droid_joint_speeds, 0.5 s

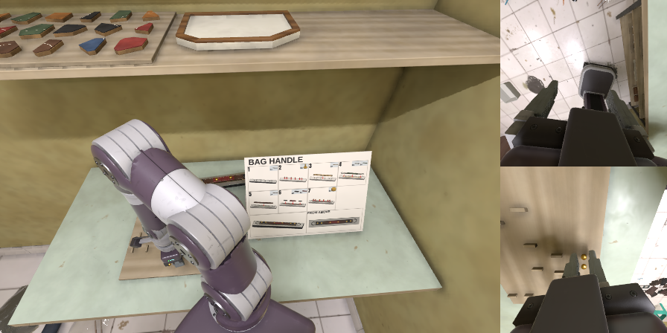R joints 11 16 45 115 -1 5 128, 310 -237 47, 0 0 -100, -66 75 0, 22. L joints 5 3 34 106 0 37 -5, 381 218 182, 0 0 -100, 0 -100 0, 94. Torso joints 733. Base. Head -64 47. Camera -23 -72 789, 30 -62 -73, -90 -44 0

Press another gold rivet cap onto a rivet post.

[-0.06, 0.07, 0.11, -0.17, 0.00, -0.02, 0.05, 0.77, 0.00, 0.02, -0.06, 0.04, 0.00, 0.00, 0.00, 0.00, -0.005, 0.000, 0.000, 0.000, 0.00, 0.00]
